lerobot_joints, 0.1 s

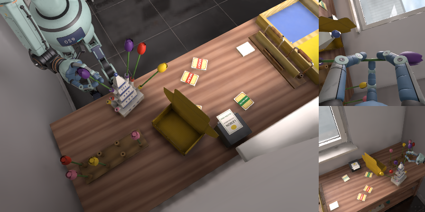R joints 18 30 128 -48 -86 58, 553 12 340, 85 51 6, 33 -63 70, 18, tips 0 -23 146, 20 10 147, -5 3 144. Torso joints 278. Base. Camera 984 46 1007, -32 16 -93, 52 86 -3
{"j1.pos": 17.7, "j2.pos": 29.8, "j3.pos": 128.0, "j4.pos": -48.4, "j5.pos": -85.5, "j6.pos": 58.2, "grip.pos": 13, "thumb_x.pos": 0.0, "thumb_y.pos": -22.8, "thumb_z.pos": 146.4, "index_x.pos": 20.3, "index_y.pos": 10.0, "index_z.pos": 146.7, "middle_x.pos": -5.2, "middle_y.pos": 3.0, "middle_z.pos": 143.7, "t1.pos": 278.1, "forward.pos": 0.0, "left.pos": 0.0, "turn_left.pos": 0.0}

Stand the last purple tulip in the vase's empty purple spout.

{"j1.pos": 17.4, "j2.pos": 31.5, "j3.pos": 128.0, "j4.pos": -48.0, "j5.pos": -86.6, "j6.pos": 56.8, "grip.pos": 3, "thumb_x.pos": 0.0, "thumb_y.pos": -22.5, "thumb_z.pos": 146.3, "index_x.pos": 18.9, "index_y.pos": 10.9, "index_z.pos": 146.5, "middle_x.pos": -1.1, "middle_y.pos": 1.2, "middle_z.pos": 141.5, "t1.pos": 278.1, "forward.pos": 0.0, "left.pos": 0.0, "turn_left.pos": 0.0}
